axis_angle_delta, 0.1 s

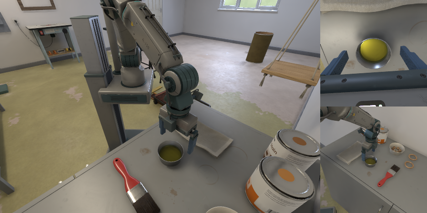R 300 -508 74, 0 0 -100, 74 -68 0, 110. Camera 263 -846 460, -4 81 -59, 100 4 -1

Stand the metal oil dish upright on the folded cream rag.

position: -1.4 -1.3 -1.6; rotation: -0.90 0.43 -0.02 0.1
